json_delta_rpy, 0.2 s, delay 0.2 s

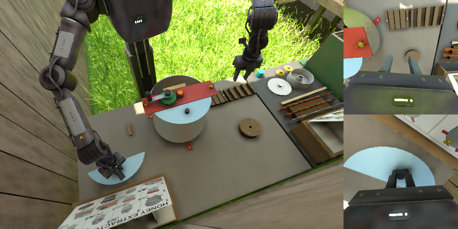R 532 -400 87, 0 0 -100, 39 -92 0, 21. L 487 308 325, 0 0 -100, 34 94 0, 43. Base. Camera 851 -262 945, -47 24 -85, 48 88 -1

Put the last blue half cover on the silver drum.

{"right": {"position": {"x": -11.8, "y": 12.2, "z": 44.3}, "rotation": {"roll": 0.2, "pitch": 0.1, "yaw": 9.1}, "grip": 0.01}}
